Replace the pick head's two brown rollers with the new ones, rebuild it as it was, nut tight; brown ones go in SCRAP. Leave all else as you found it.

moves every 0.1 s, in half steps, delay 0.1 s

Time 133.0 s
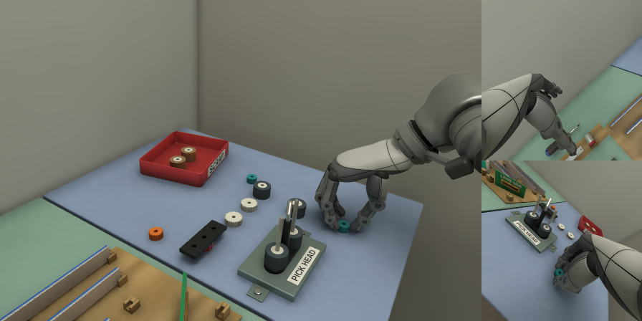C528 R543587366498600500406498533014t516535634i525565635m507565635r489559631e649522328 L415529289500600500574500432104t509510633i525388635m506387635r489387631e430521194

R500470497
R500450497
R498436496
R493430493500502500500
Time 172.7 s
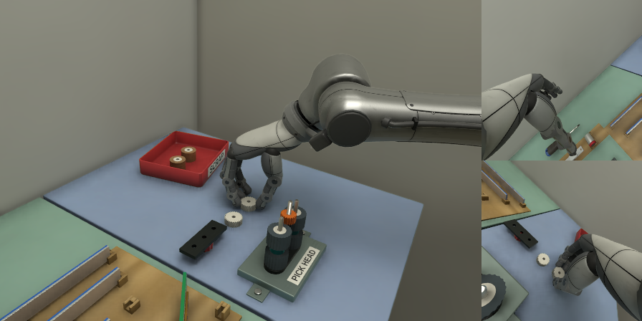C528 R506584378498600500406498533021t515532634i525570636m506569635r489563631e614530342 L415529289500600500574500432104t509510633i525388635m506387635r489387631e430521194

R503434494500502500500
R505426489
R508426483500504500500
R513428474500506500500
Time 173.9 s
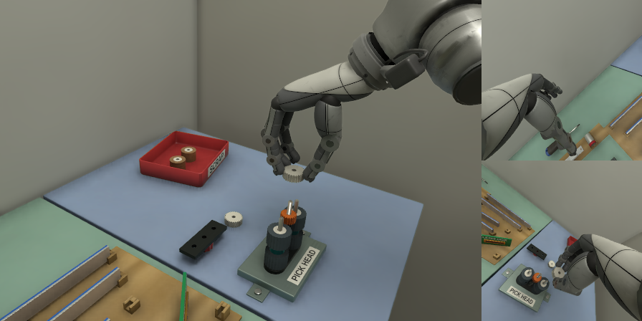C528 R520558353498600501415498552021t515532634i525570636m506569635r489563631e629528337 L415529289500600500574500432104t509510633i525388635m506387635r489387631e430521194

R505518489
R503512497
hold
hold
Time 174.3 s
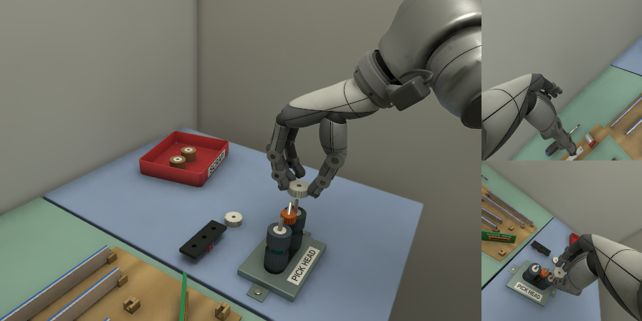C528 R520561352498600500415498553021t515532634i525570636m506569635r489563631e629530336 L415529289500600500574500432104t509510633i525388635m506387635r489387631e430521194

hold
R500504497
R499512499
R500514500
R501510499
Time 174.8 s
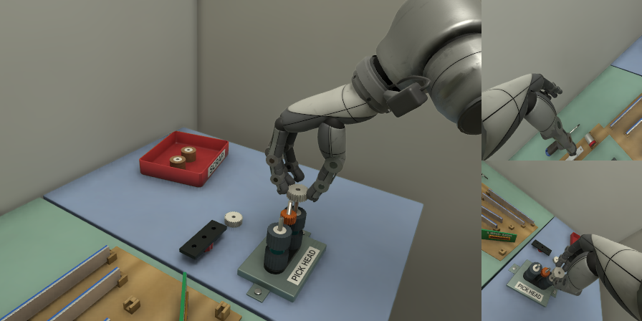C528 R520563352498600500415499553021t515532634i525570636m506569635r489563631e629531335 L415529289500600500574500432104t509510633i525388635m506387635r489387631e430521194

R501510499
R501510499
hold
R500500497
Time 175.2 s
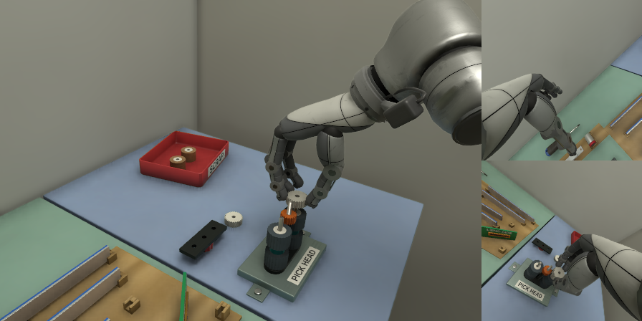C528 R520565352499600500415499553021t515532634i525570636m506569635r489563631e630532334 L415529289500600500574500432104t509510633i525388635m506387635r489387631e430521194

hold
hold
R500510497t500502500
R500520497t500501500i500499500m500499500
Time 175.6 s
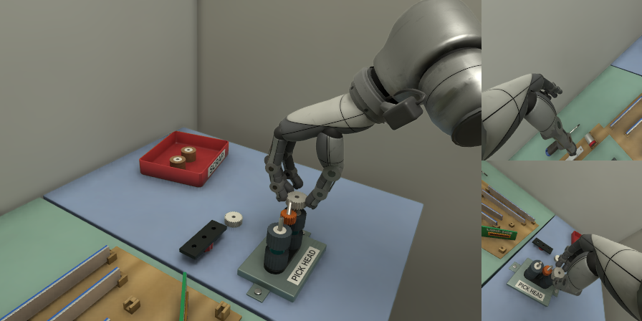C528 R520566352498600500415499553022t515531634i525569636m506569635r489563631e630532334 L415529289500600500574500432104t509510633i525388635m506387635r489387631e430521194

R501516499t500500499i500501500m500501500
R501508499t500500499r500501500
Rt500499500i500502500m500502500r500502500
R500496497t500499500i500502500m500502500
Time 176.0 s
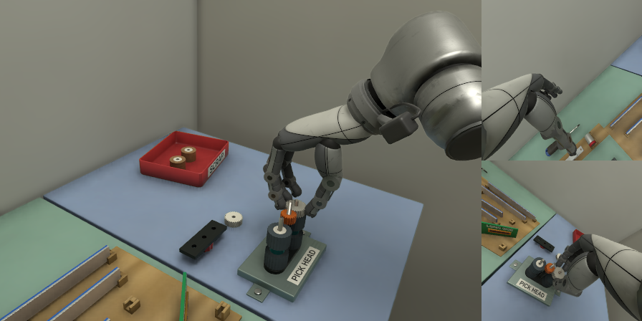C528 R520569352498600500415499553024t515530634i525570636m506570636r489564631e630533332 L415529289500600500574500432104t509510633i525388635m506387635r489387631e430521194

R501482499t499497500i500504500m500504500r500504500
R500468500t499494500i500507500m500507500r500509500
R492456506500498500500t498491500i500509500m500509500r500515500
R479450513500494500500t499493500r500513500
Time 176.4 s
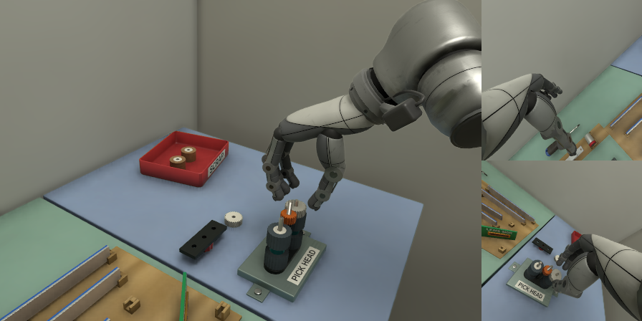C528 R519563353498600500415498552037t514525634i525578636m506577636r489573631e629531335 L415529289500600500574500432104t509510633i525388635m506387635r489387631e430521194

R456462532500486500500
R435486549501480499500r500503500
R431514553500478500500
R438538546500480500500
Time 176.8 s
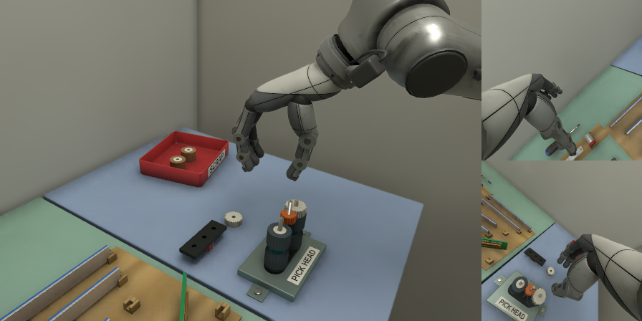C528 R507560362499600500409499541044t514521634i525581636m506581636r489581631e618526344 L415529289500600500574500432104t509510633i525388635m506387635r489387631e430521194

R454564534501486501500
R470582521501492501500
R485580510501496501500
R493566504501498501500
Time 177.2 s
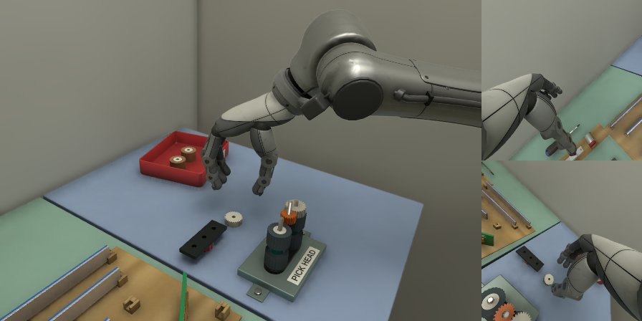C528 R500576368499600500406500534044t514521634i525581636m506581636r489581631e610530343 L415529289500600500574500432104t509510633i525388635m506387635r489387631e430521194

R500548500
R501530499501500501500
hold
R501502496
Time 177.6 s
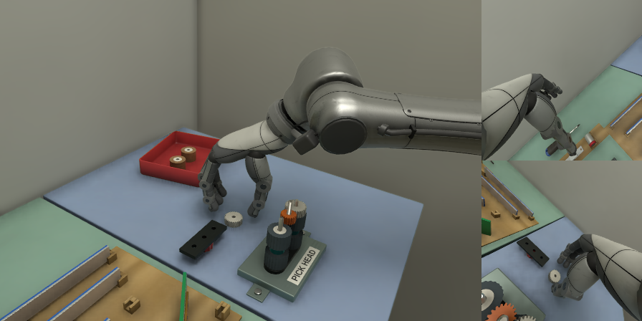C528 R499583369499600500406499533044t514521634i525581636m506581636r489581631e610533340 L415529289500600500574500432104t509510633i525388635m506387635r489387631e430521194

hold
hold
R501510499t500502501i500497500m500498500r500498500
R501522499t501505501i500493500m500494500r500495500
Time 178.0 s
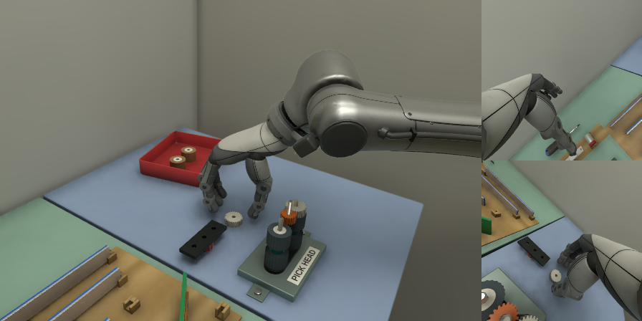C528 R499584368499600500406499533044t514521634i525581636m506580636r489581631e610534340 L415529289500600500574500432104t509510633i525388635m506387635r489387631e430521194

R501518499t501508501i500490500m500491500r500492500
R501508499t502510500i500489500m500489500r500490500
Ri500493500m500494500r500489500
Rt501506500i500494500m500494500r500495500
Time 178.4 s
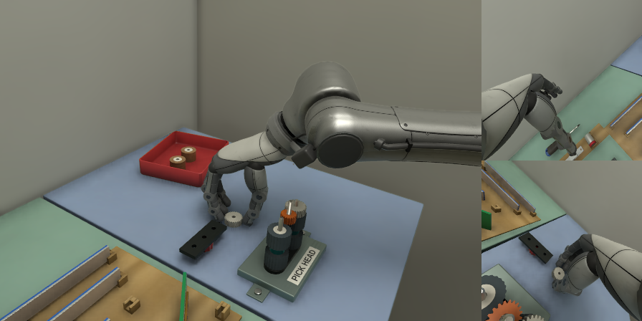C528 R499587368499600500406499533023t515530635i525569636m506569636r489570631e610535339 L415529289500600500574500432104t509510633i525388635m506387635r489387631e430521194

R501500499t500501499i500498499m500499499r500496500
Rt500503499i499496499m500499499r500495500
Ri499497499
Rt500505499i499496499m500498500r500495500
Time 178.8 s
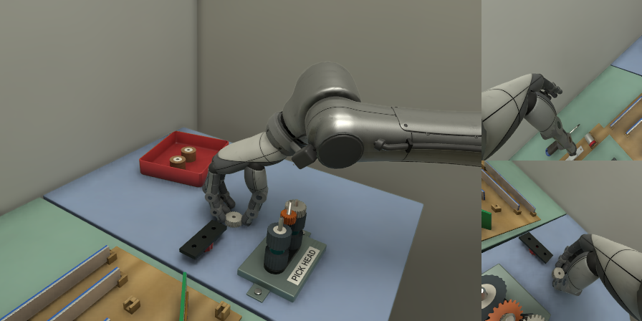C528 R499587368499600500406499533022t515530634i525568636m506568635r489564631e610535339 L415529289500600500574500432104t509510633i525388635m506387635r489387631e430521194

hold
R500496497
R500484497
R501468499
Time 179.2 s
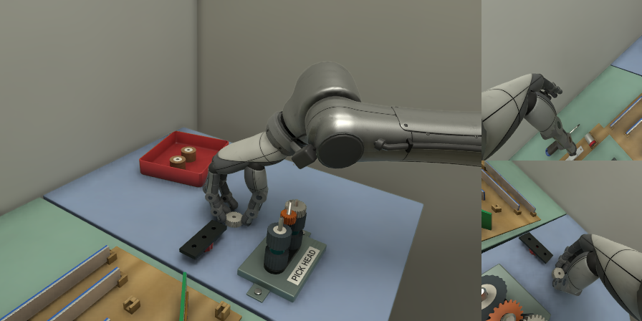C528 R499586368499600500406499533021t515530634i525567636m506568636r489561631e610535339 L415529289500600500574500432104t509510633i525388635m506387635r489387631e430521194

R503448497
R503432494500498500500
R505426489500496500500
R509424484500496500500
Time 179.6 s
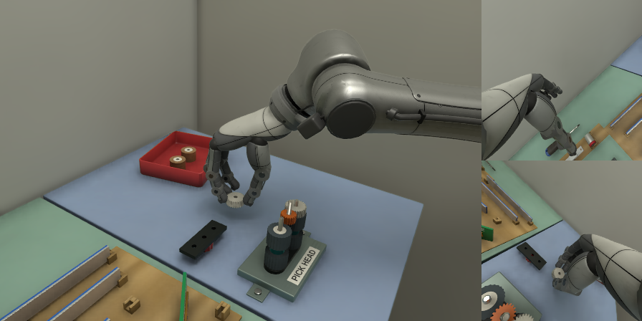C528 R500573367498600501405498532021t515530634i525567636m506568636r489561631e611530343 L415529289500600500574500432104t509510633i525388635m506387635r489387631e430521194

R513428477500494500500
R519430465499490499500
R528442450499484499500
R536456435500480500500
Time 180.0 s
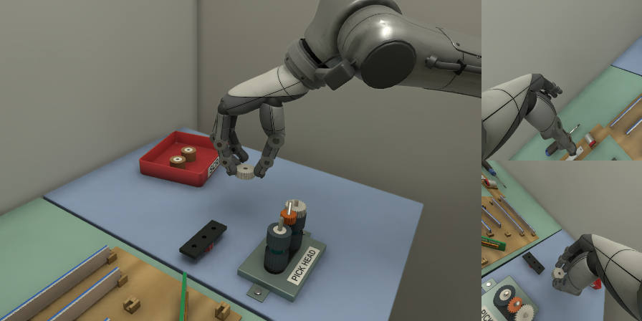C528 R504559360499600501403499525021t515530634i525567636m506568636r489561631e616523347 L415529289500600500574500432104t509510633i525388635m506387635r489387631e430521194

R543474425499476501500
R543490422497476500500
R536508435499480499500
R525524453499486499500
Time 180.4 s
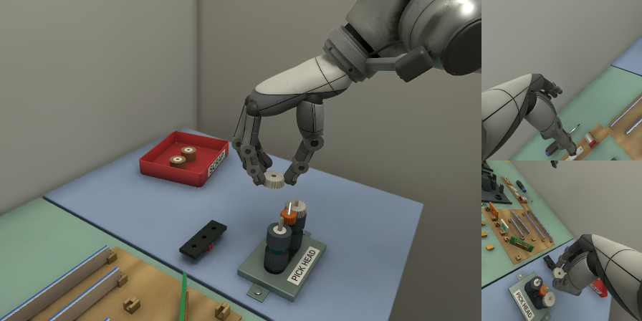C528 R512556345498600501400498509021t515530634i525567636m506568636r489561631e626520345 L416529289500600500574500432104t509510633i525388635m506387635r489387631e430521194

R513528474499492499500
R505522489
hold
R501502499
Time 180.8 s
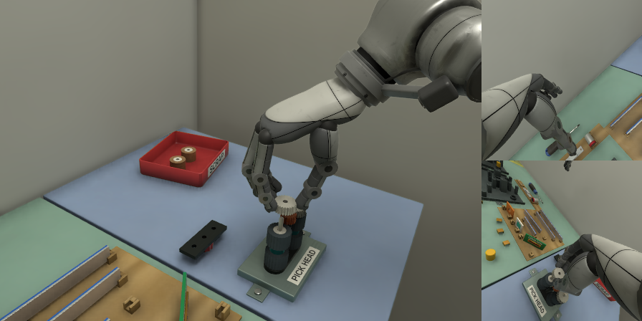C528 R514561342499600500400499505021t515530634i525567636m506568636r489561631e627521343 L415529289500600500574500432104t509510633i525388635m506387635r489387631e430521194

hold
hold
R499506499
R496512499
R499512499t500505499i500497499
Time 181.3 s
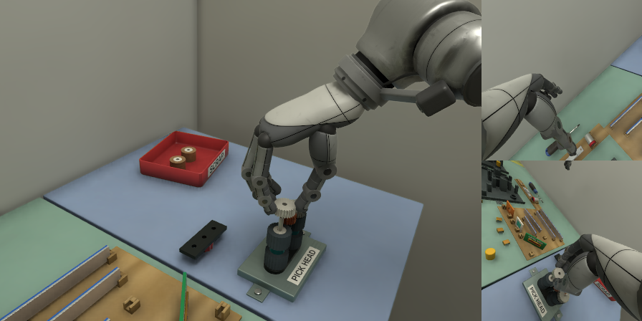C528 R514563342499600500400499505021t515530634i525567636m506568636r489561631e627522343 L415529289500600500574500432104t509510633i525388635m506387635r489387631e430521194

R500510497t499505499
R500510497t499505499
R500508497t499505499
R500504497t499505499
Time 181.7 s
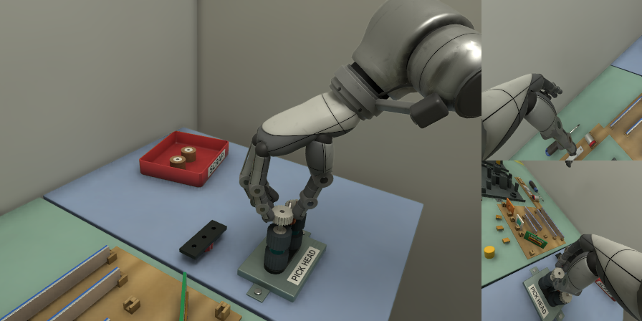C528 R514565342499600500400499505021t515530634i525567635m506568636r489561631e627523342 L415529289500600500574500432104t509510633i525388635m506387635r489387631e430521194

Rt499505499
Rt499505499
Rt499505499
R501500499t500504499i500498500
R501510499t500501500i500499500m500499500
R501520499t500499500i500501500m500501500
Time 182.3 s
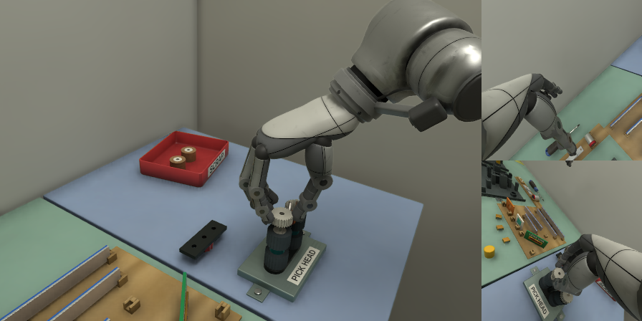C528 R514566343499600500400499505021t515530634i525567636m506568636r489561631e627524342 L415529289500600500574500432104t509510633i525388635m506387635r489387631e430521194

R500518497r500501500
R500508497t500499500i500501500m500502500r500502500
Rt500499500i500501500
R501496499t500497500i500503500m500503500r500504500
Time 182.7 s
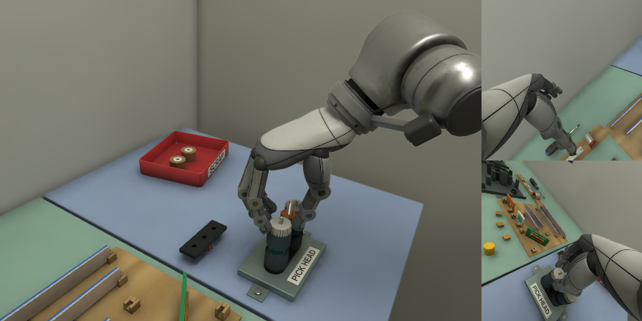C528 R513569342499600500400499506024t515529635i525568636m506569636r489562631e627525341 L415529289500600500574500432104t509510633i525388635m506387635r489387631e430521194

R501484499t499494500i500508500m500507500r500508500
R500470497500502500500t499492500i500510500m500510500r500511500
R492456500500510500500i500509500m500509500r500512500
R479452508500520500500r500512500
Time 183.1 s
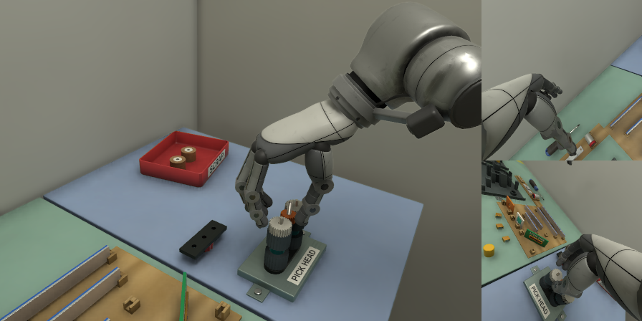C528 R513565343499600500400499507039t514522635i525577636m506577636r489572631e626524342 L415529289500600500574500432104t509510633i525388635m506387635r489387631e430521194

R452462518500528500500
R429482526501534499500
R417508529501538499500
R422532528500538500500t500501500
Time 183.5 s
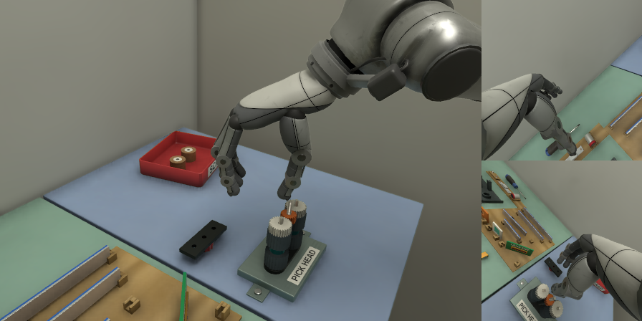C528 R502559347499600500404499529045t513520635i525581636m506581636r489582631e610531343 L415529289500600500574500432104t509510633i525388635m506387635r489387631e430521194

R440558523500534500500
R459574514503528500500
R478572506503520500500
R492562500503512500500
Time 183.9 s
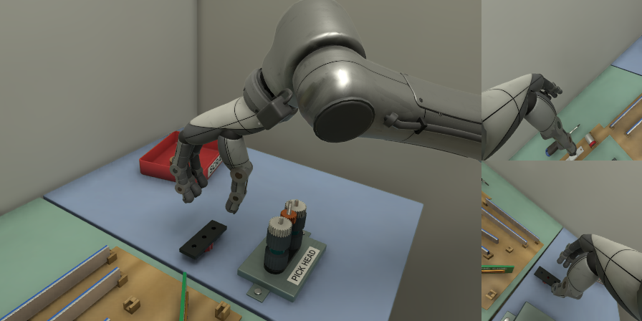C528 R490572352500600499414500550044t514521635i525581636m506581636r489582631e598540336 L415529289500600500574500432104t509510633i525388635m506387635r489387631e430521194

R500544500
R501528499
R501512499
R501502499500500500500
